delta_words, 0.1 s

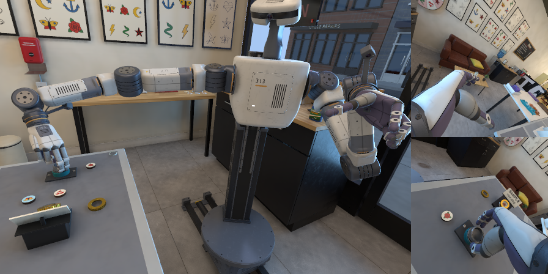R -464 403 602, 0 100 0, 77 0 -64, 46, tips 15 17 124, 24 78 126, 7 78 126, -10 40 66, -22 39 60. L 318 120 397, -83 28 -49, -50 4 87, 96, tips 15 12 123, 21 -106 124, 4 -106 125, -13 -107 122, -28 -104 102. Base. Camera 449, 3 41 91, 100 -7 0

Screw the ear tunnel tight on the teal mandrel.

R down 1 near 1 tipaway 0 close 8t500505500i500494500m500494500r500500500l501500500 L near 1 B500500500
